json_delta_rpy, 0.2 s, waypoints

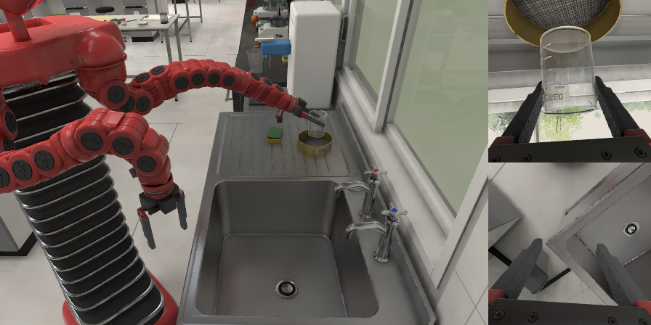R 591 55 1108, 0 0 -100, 0 100 0, 80. L 405 913 1025, 51 67 -54, -80 60 0, 66. Camera 1174 -209 1732, -61 55 -57, 68 73 -3

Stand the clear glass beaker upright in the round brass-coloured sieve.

{"right": {"position": {"x": 0.2, "y": -0.2, "z": -0.1}}, "left": {"position": {"x": 0.6, "y": -0.1, "z": -2.0}, "grip": 0.76}}
